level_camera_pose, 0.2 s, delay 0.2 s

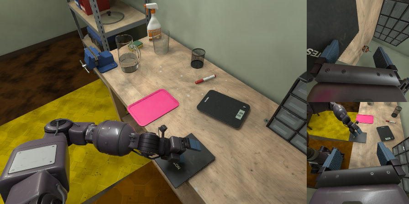R 314 336 78, -59 45 67, 68 -16 71, 94. L 89 676 339, 85 53 5, 52 -85 3, 94. Camera 1632, -5 74 67, 100 7 0
R579584270441545567568484571094 L522669335585553505552415503094

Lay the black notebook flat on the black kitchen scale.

R579584269 L507668334591537482536407493094
